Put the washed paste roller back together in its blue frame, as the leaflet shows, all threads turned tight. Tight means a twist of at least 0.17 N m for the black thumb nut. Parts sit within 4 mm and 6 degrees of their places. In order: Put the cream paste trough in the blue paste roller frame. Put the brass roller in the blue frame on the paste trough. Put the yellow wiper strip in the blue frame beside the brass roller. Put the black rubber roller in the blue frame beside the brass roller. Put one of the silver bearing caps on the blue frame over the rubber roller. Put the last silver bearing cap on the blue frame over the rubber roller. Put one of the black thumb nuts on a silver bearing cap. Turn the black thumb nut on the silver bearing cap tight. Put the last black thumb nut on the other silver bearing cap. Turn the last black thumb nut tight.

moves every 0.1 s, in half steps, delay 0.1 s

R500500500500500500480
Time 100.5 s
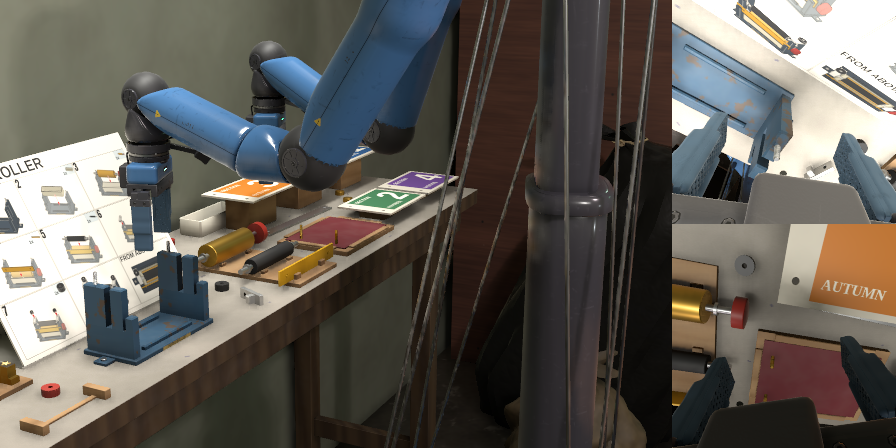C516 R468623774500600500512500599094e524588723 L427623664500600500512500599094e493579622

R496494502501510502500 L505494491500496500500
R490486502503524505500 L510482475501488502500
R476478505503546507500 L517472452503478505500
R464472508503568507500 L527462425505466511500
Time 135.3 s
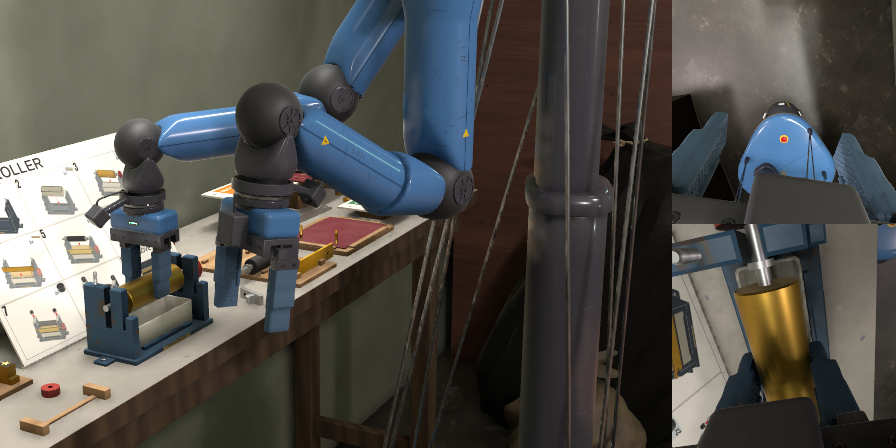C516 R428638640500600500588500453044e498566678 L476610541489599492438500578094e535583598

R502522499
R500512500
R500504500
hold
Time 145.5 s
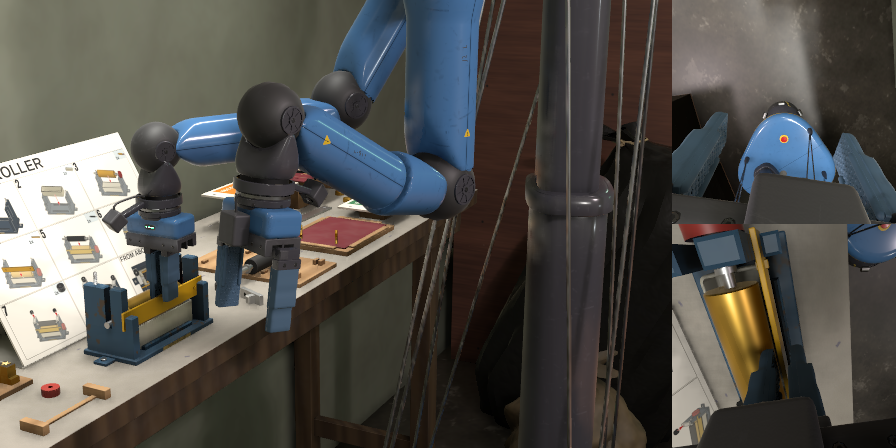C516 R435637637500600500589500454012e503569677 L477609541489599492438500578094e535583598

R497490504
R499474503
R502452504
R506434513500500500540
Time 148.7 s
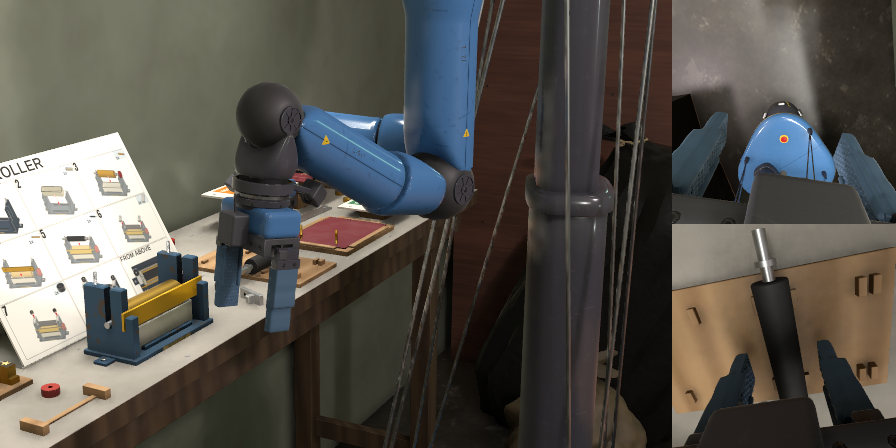C516 R469647726500600500589500453056e546583703 L477609542489599492438500578094e535583598

R500524500
R500514500
R500506500
hold
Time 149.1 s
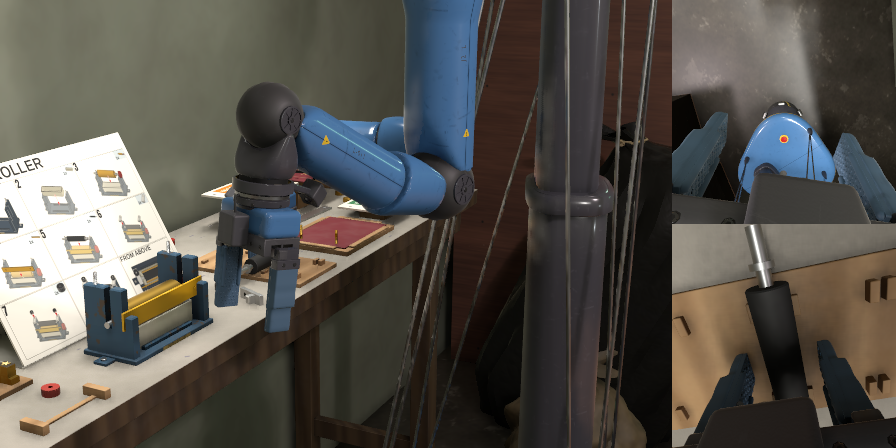C516 R469651726500600500588500453056e545583703 L477609541489599492438500578094e535583598

hold
R500500500500500500460
R500500500500500500460
R500500500500500500460
R500500500500500500460
R500500500500500500463
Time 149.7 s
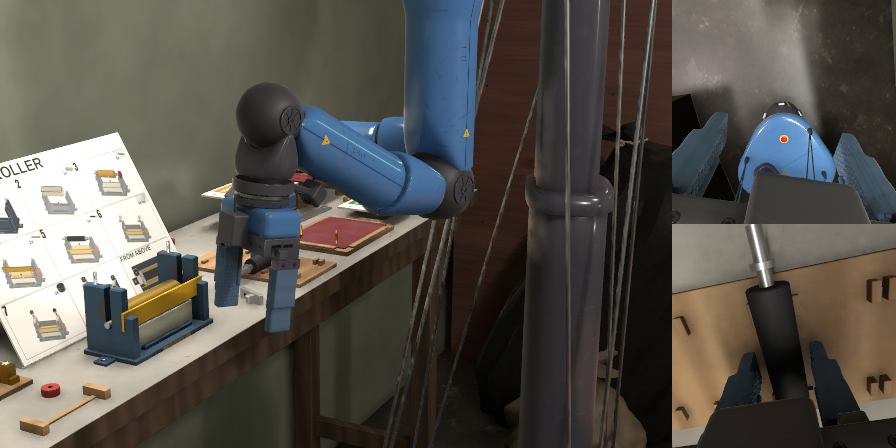C516 R469652726500600500588500453037e545583703 L477609541489599492438500578094e535583598

hold
R500498500
R500492500
R500482500
R499466494
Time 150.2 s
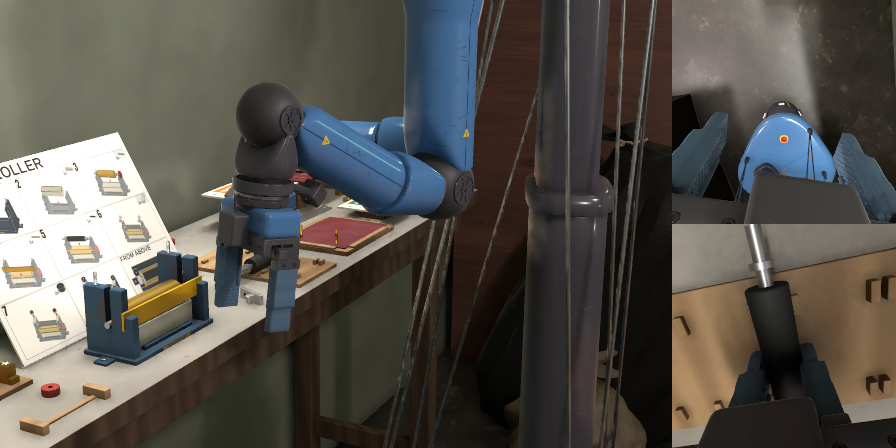C516 R469651726500600500588500453029e545583703 L477609542489599492438500578094e535583598

R498452486
R488434466
R482424442
R475428423
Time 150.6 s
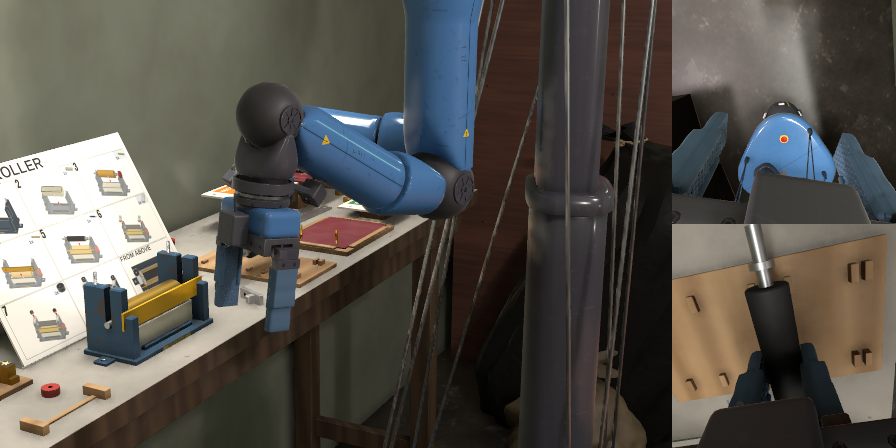C516 R468641722500600500588500453029e546583703 L477609542489599492438500578094e535583598

R471436410
R468446400
R467454396
R466462395
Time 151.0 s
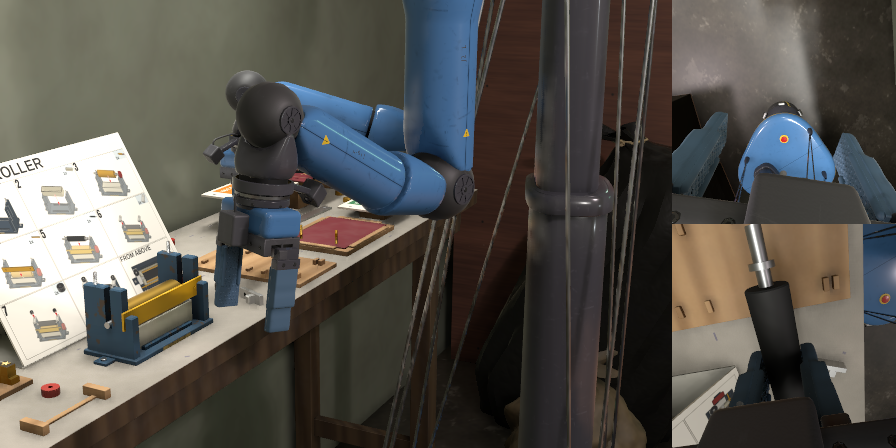C516 R462627703500600500588500453029e541583703 L477609541489599492438500578094e535583598

R464468391
R461472390
R458476392
R453482392
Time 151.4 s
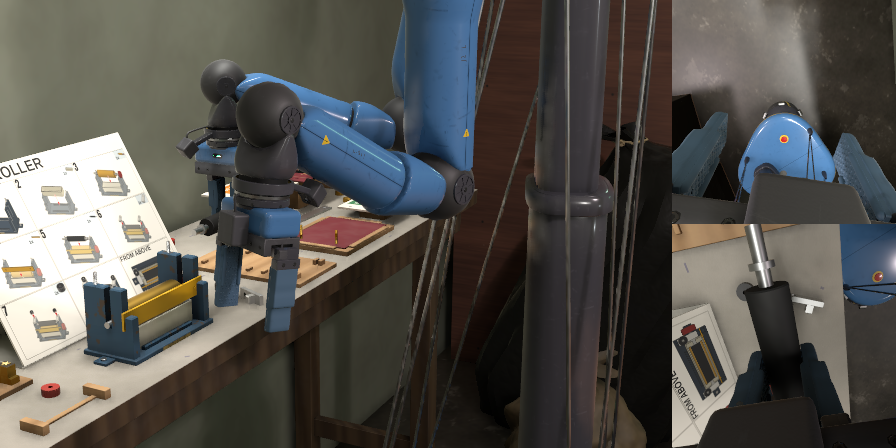C516 R455620680500600500588500453029e529582699 L477609542489599492438500578094e535583598

R449488391
R444496396
R439504403
R434516416
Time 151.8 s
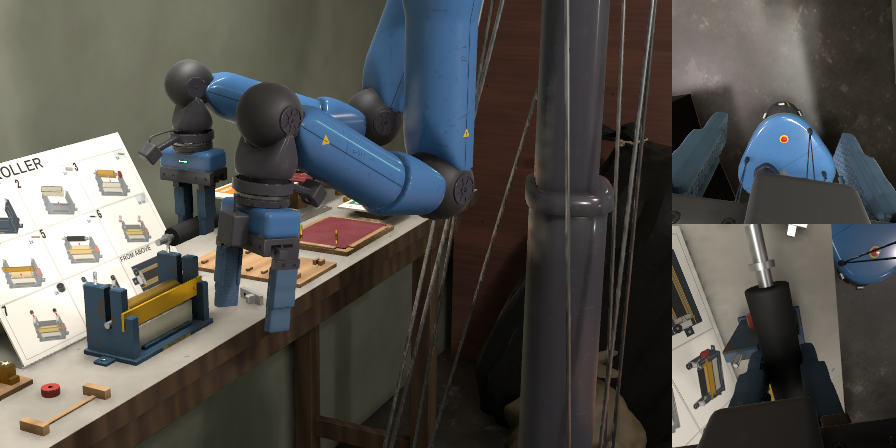C516 R444618657501600500588500453029e514577689 L477609541489599492438500578094e535583598

R434524434
R448522456
R467516476
R482508491
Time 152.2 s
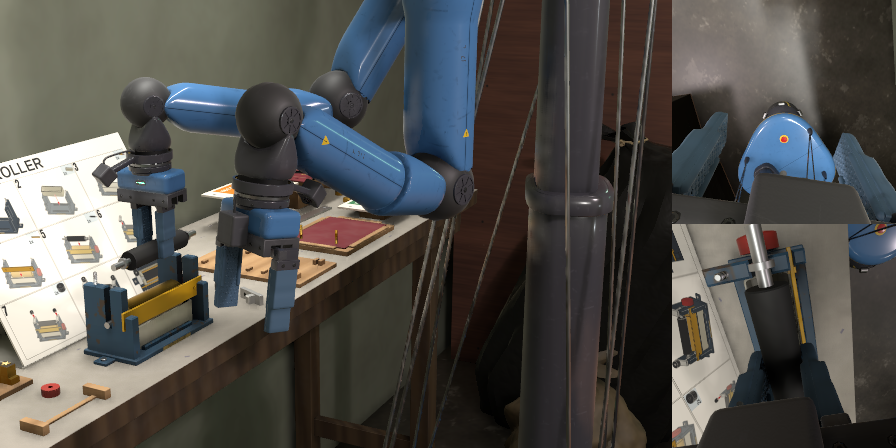C516 R431622642501600500588499453029e501568679 L476610541489599492438500578094e535583598

hold
hold
hold
R500502500
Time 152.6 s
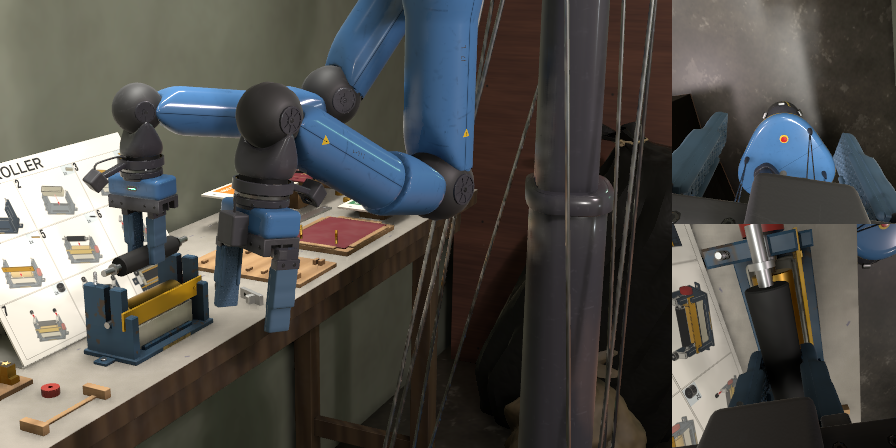C516 R428624641500600500588500453029e499567678 L477609542489599492438500578094e535583598

R499508498
R500512500
R500516500
R500518500
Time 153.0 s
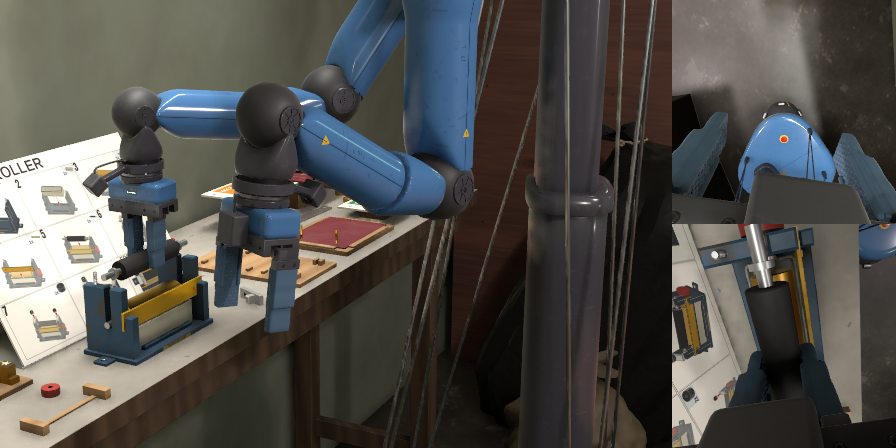C516 R428625640500600500588500453029e499567678 L476610541489599492438500578094e535583598

R500518500
R500518500
R502520499
R500520500
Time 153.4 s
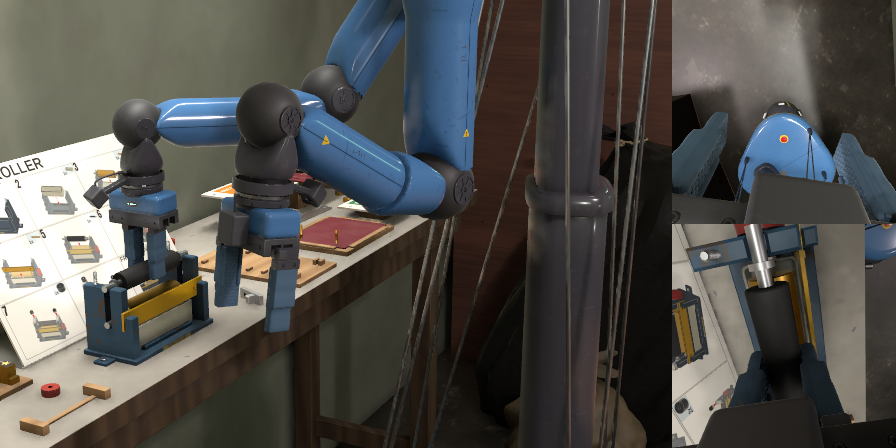C516 R428630640500600500588499453029e499566678 L477609541489599492438500578094e535583598

R501518502
R500510500
R500506500
R500500500
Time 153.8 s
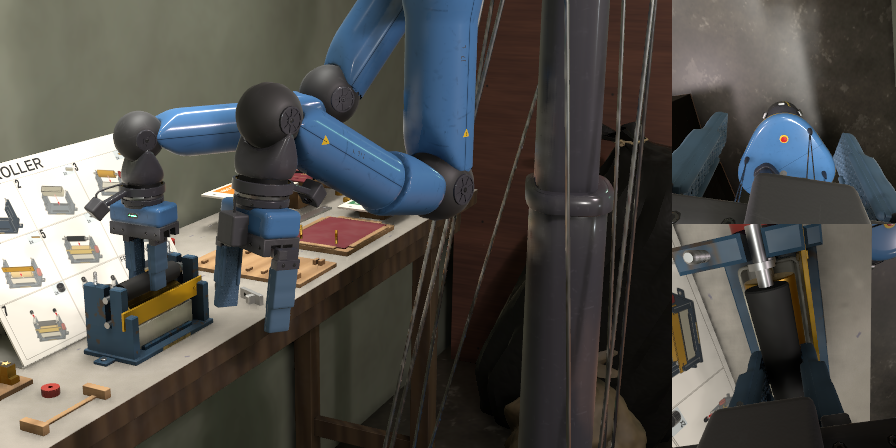C516 R428634640500600500588499453029e498566678 L476609541489599492438500578094e535583598

hold
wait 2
R500502500500500500513
hold
hold
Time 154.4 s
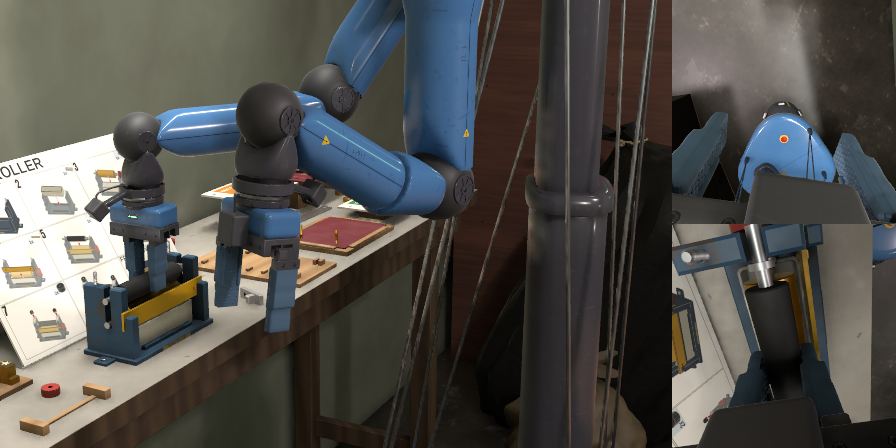C516 R428634640500600500588500453029e498566678 L477609541489599492438500578094e535583598

hold
hold
hold
R503490501
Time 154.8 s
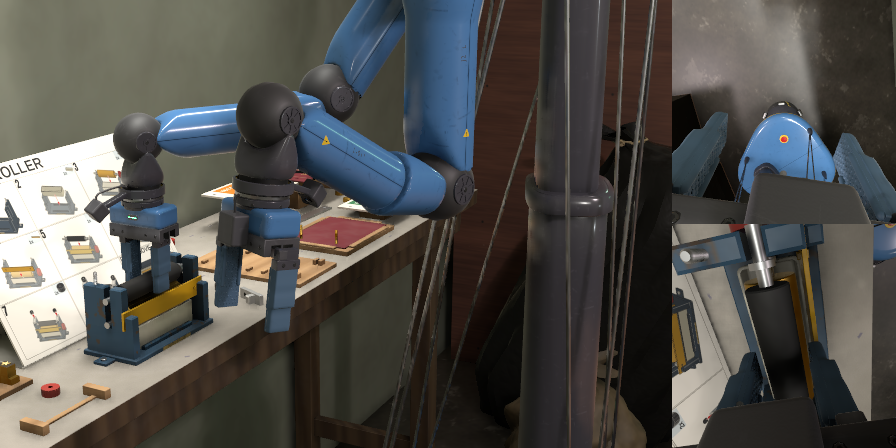C516 R428635640500600500588500453042e498566678 L477610541489599492438500578094e535583598

R503478501
R502460504498496501500
R501440511498492501500
R502436532497476504476
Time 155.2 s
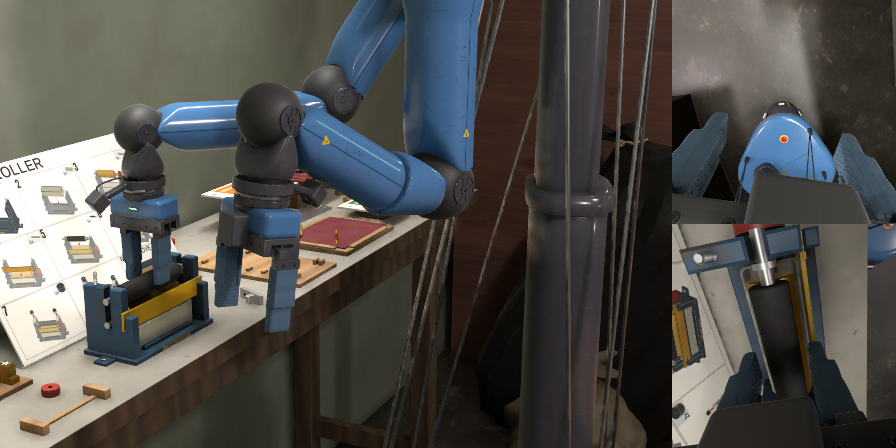C516 R429630641500600499589500454042e499567678 L477609541489599492438500578094e535583598

R508444563494452507500
R515456588492434511500
R519466606492424515500
R521476614495420518500
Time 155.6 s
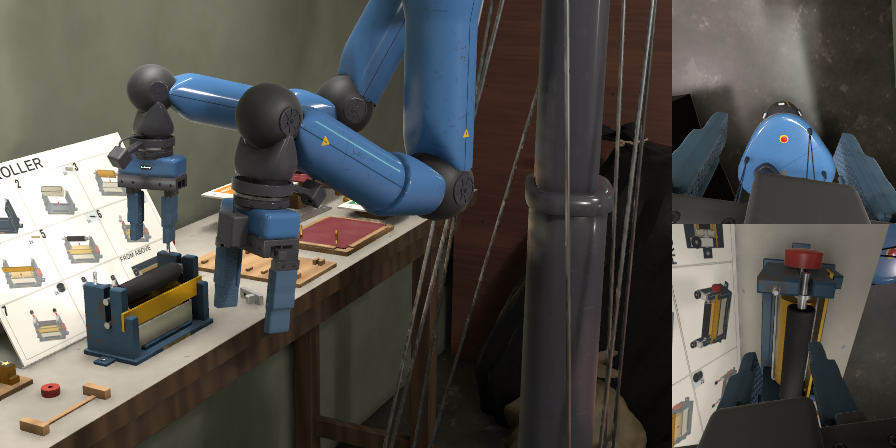C516 R430617653495600494599504485042e506573687 L476610541489599492438500578094e535583598

R521486616501418522500
R517496616505420524500
R511504617507422525500
R506512616511424528500
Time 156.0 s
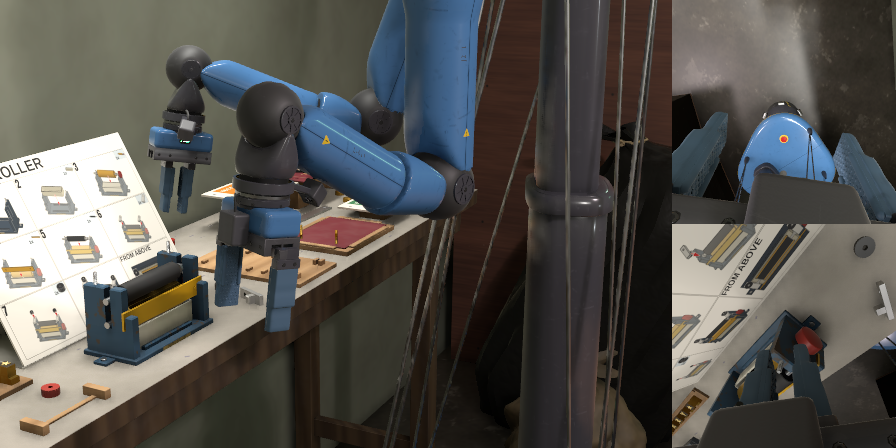C516 R434613678485598486588520544018e519579698 L477609542489599492438500578094e535583598

R499520615516424530500
R490530615521426530500
R482540612525428530500
R474550605530430530500
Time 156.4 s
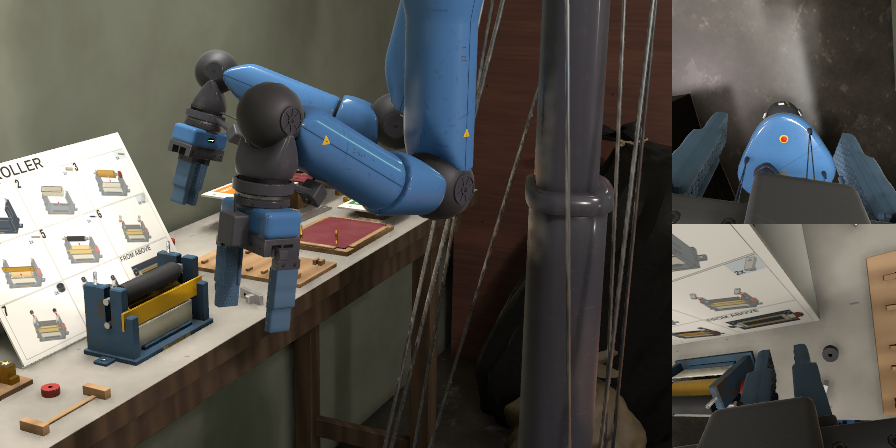C516 R433618704471594484543528586018e527582705 L477609541489599492438500578094e535583598

R466560596536432529500
R457570582534442526500
R451582565527458520500
R454576544519474513500
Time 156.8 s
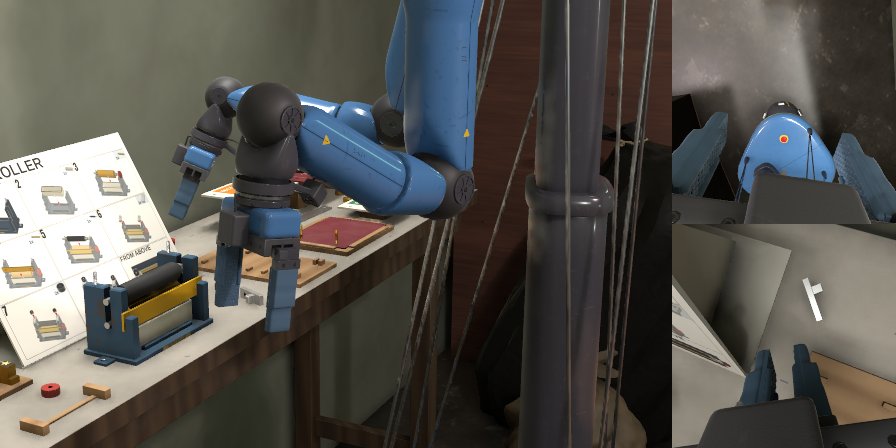C516 R426631725458590488491509599018e527581709 L477609541489599492438500578094e535583598

R466560522
R480536509
R492514502
hold
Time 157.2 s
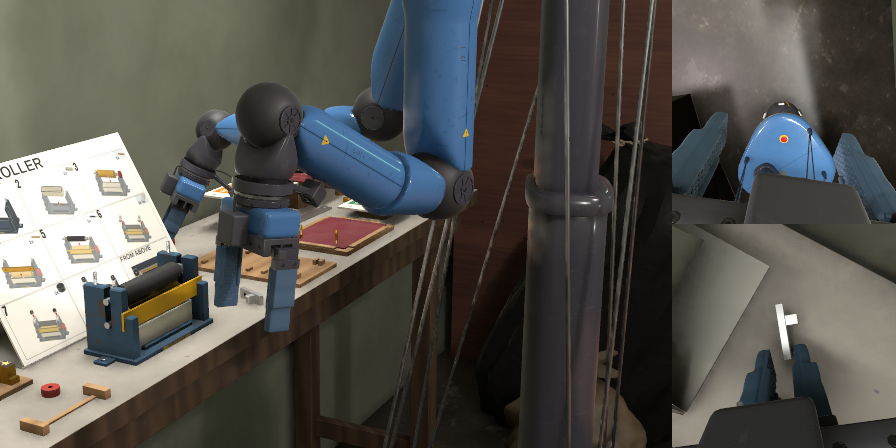C516 R418644732455589490479500598018e520579712 L476609542489599492438500578094e535583598

hold
hold
R496506500
R491512500
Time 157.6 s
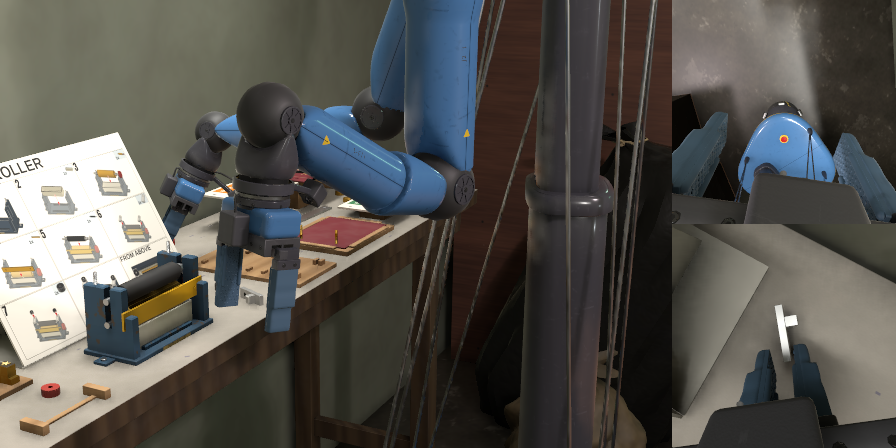C516 R418644731454589490479500598018e520579712 L477609541489599492438500578094e535583598

R488518499
R486526498
R485528496
R487524495501500502500
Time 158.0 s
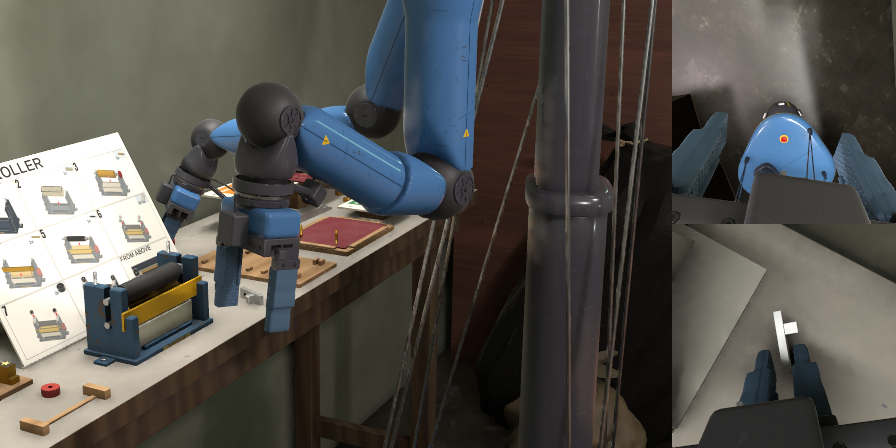C516 R416649731455589490479500598018e517578712 L477609541489599492438500578094e535583598

R492518497
R495512498
hold
hold
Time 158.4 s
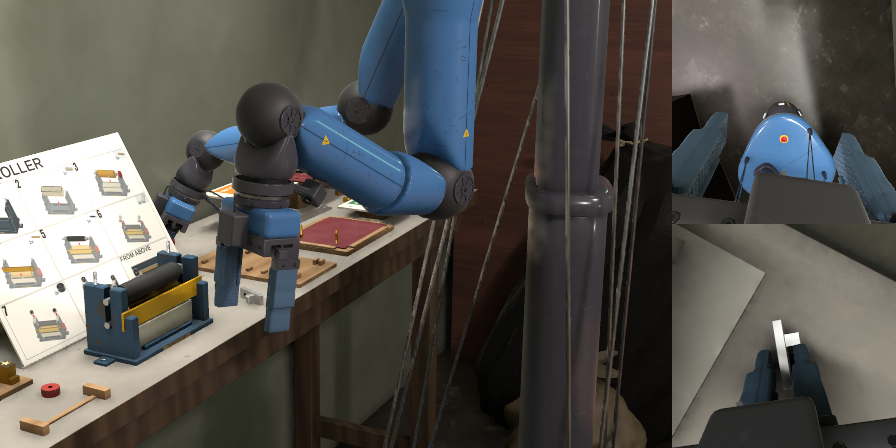C516 R413653731454588491480500598018e513577713 L477609541489599492438500578094e535583598

hold
hold
R500500500500500500482
hold
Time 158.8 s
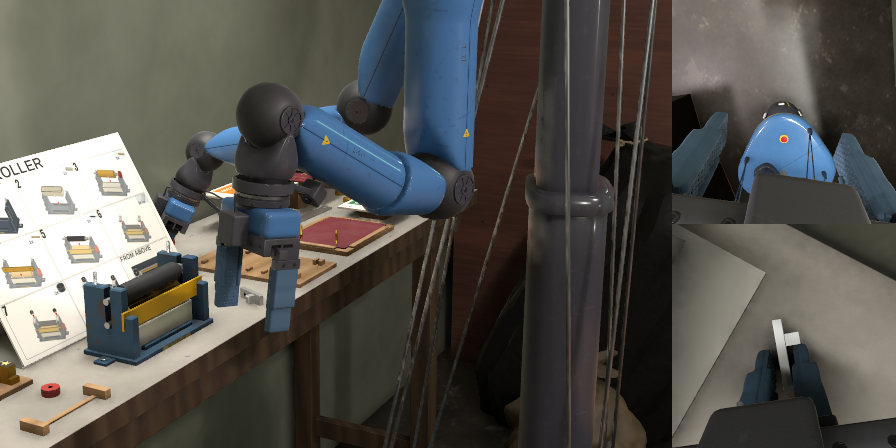C516 R413653730454588491479500598018e513577713 L477609541489599492438500578094e535583598

hold
hold
hold
hold
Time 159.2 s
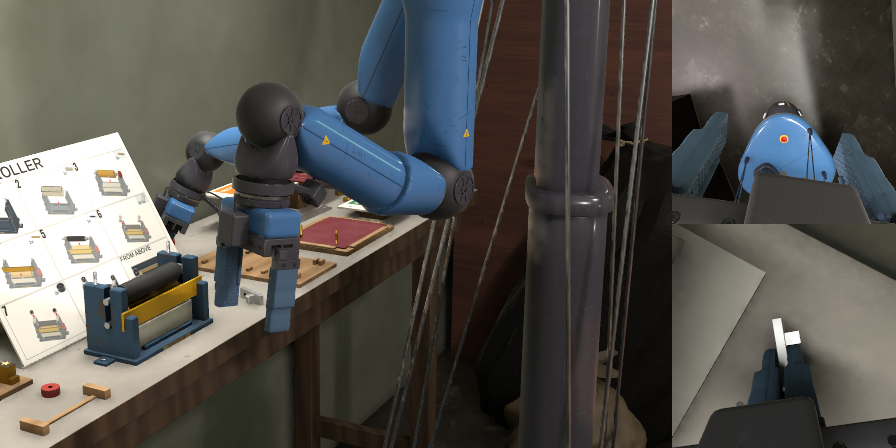C516 R413653730454588491479500598008e513577713 L477609541489599492438500578094e535583598

R500494500
R502486499
R511466495499506498500
R527440487499514494500
R546422476499522489500
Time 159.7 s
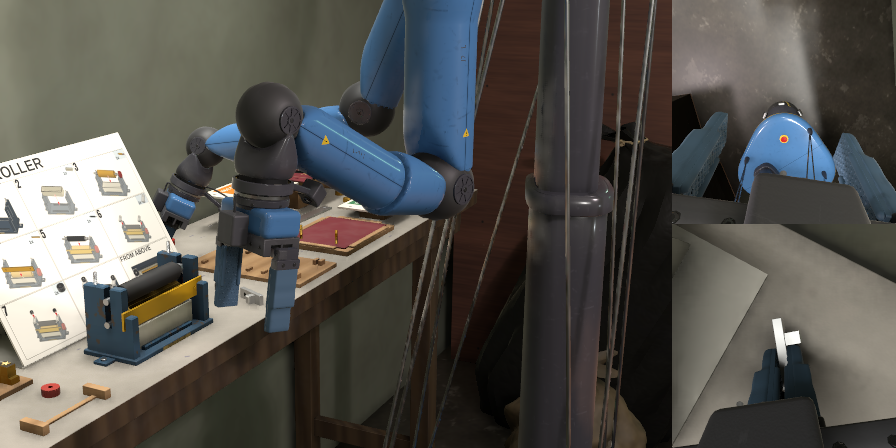C516 R414649730454588491481500598007e516578712 L476609542489599492438500578094e535583598

R565416465501530488500
R578426454503536492500
R588444447504540498500
R596466441503538505500
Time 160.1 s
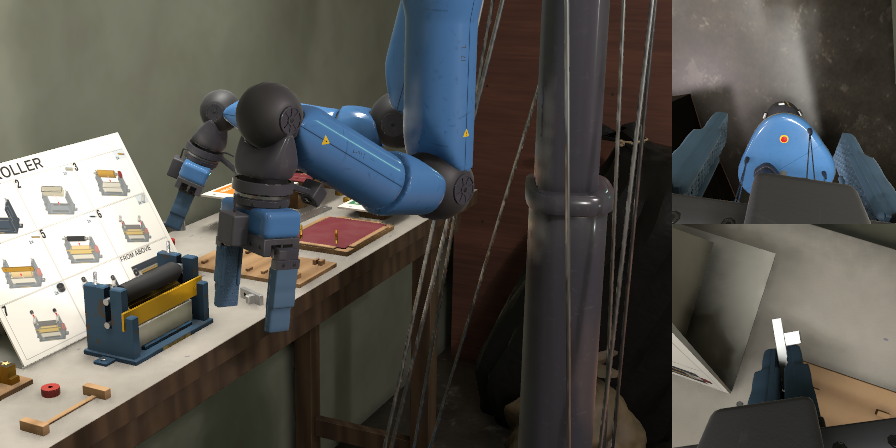C516 R428632723460591502503500600007e530582706 L477609541489599492438500578094e535583598

R598488436502534510500
R597512434501526511500
R595532433499514507500
R587552437
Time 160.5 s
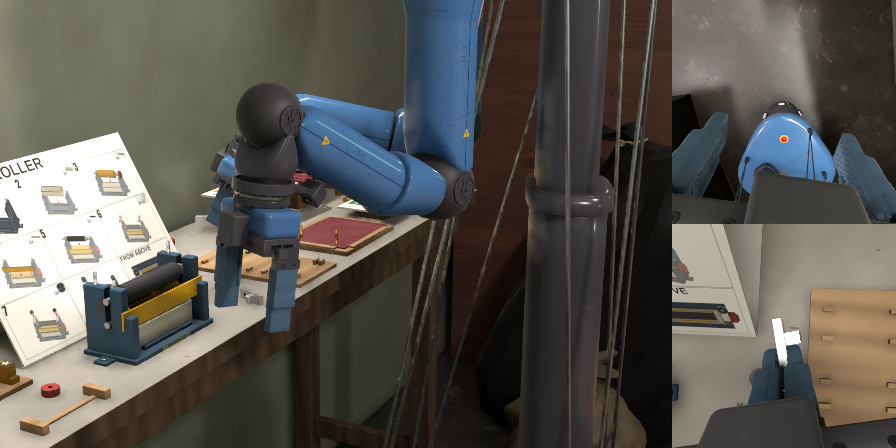C516 R449629709456589514528499596007e555583703 L477609541489599492438500578094e535583598

R575570443
R559572457
R540558472
R521538483
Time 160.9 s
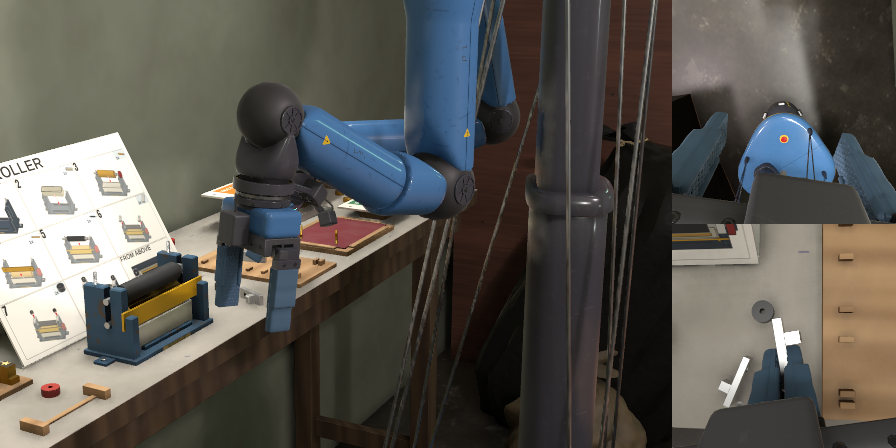C516 R466642697456588515530499595007e569580709 L477609541489599492438500578094e535583598

R510516493500500500500
hold
hold
hold
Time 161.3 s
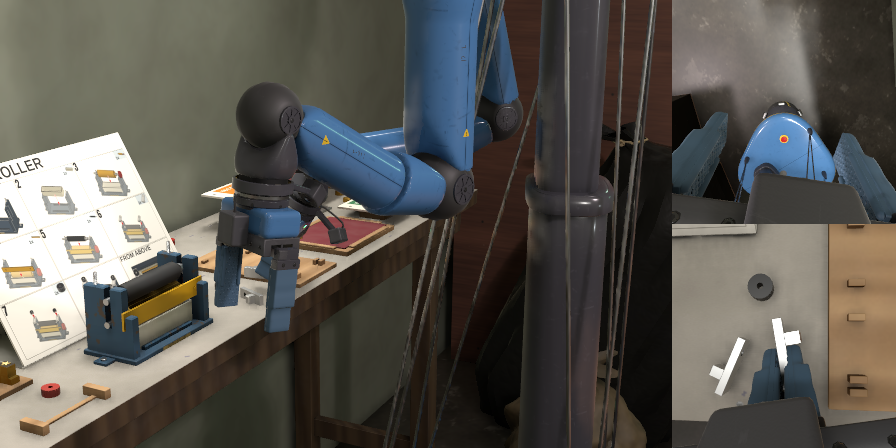C516 R469647695456588515530499595007e570580711 L477609541489599492438500578094e535583598

R497504499
R497510499
R500516500
R502520499
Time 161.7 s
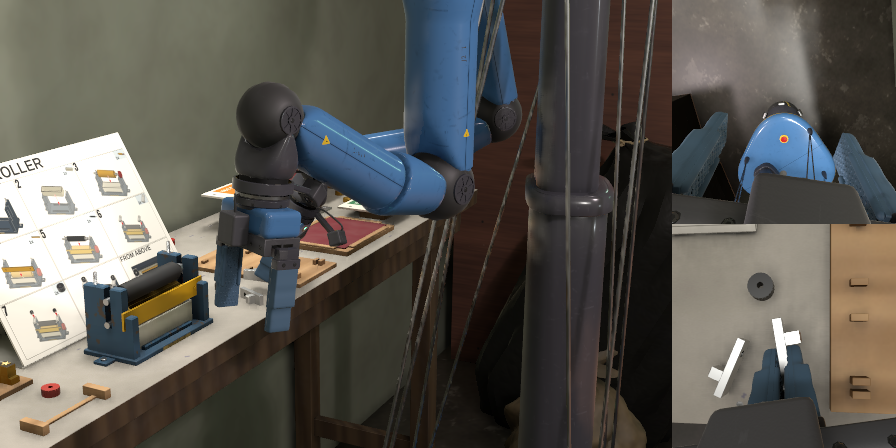C516 R469649695456588515530499595007e569580711 L477609541489599492438500578094e535583598

R502520499
R500514500
R500510500
hold
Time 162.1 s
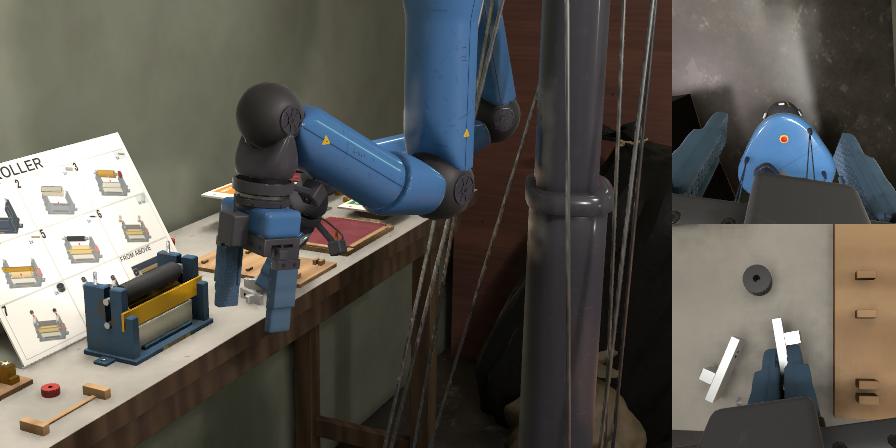C516 R469653695456588515530499595007e568580710 L477609541489599492438500578094e535583598

hold
R500500500
hold
hold
R500500500500500500513
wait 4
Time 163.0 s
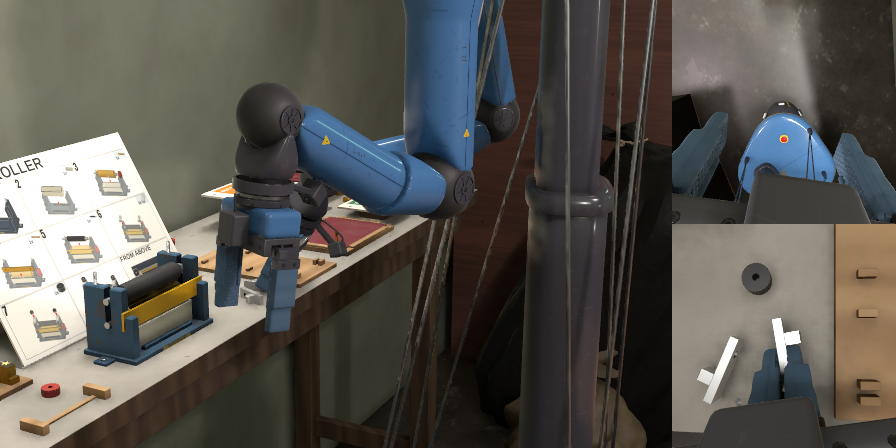C516 R469653695456588515530499595007e568580710 L477609541489599492438500578094e535583598

hold
R500496500 L499498503500504500476
R502486499 L494500520501516502500
R507470501500502500500 L487500544503530505500
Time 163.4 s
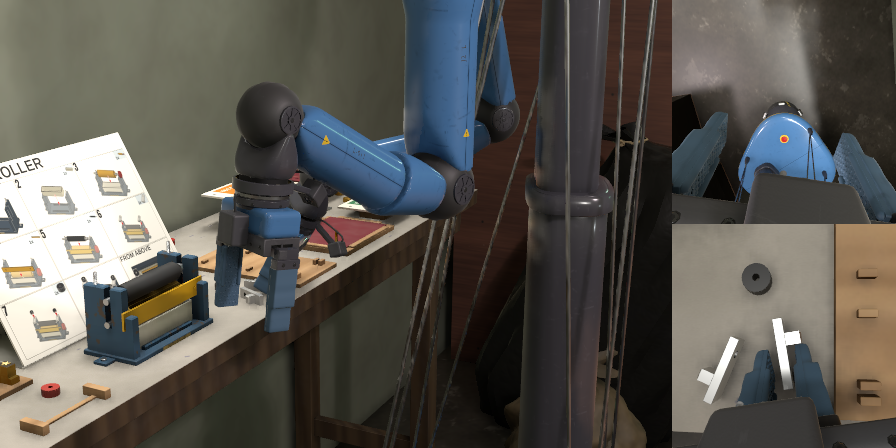C516 R469653695456588515530499595020e568580710 L476609542489599492439500579094e535583598

R515446513500512496500 L477500577506552508500
R519428531499522489500 L471502607509570509500
R522422556498536481500 L470500618510578511500
R528422578494548474500 L469500621511578515500
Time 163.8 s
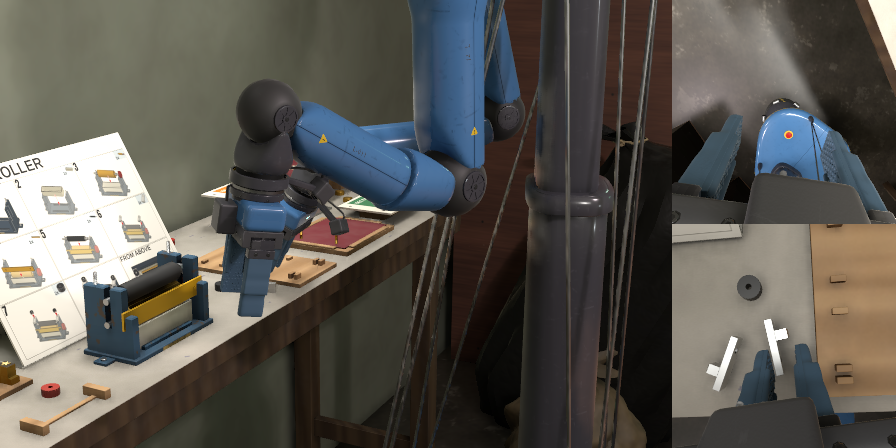C516 R471642698460590518538498592020e571579711 L472610558483598501472494596070e540583602

R535428588490548474500 L471502622514578516500
R539438592485544478500 L476502622513576514500
R543450597482538484500 L481502624514574516500
R548460601481532489500 L486504626517572516500
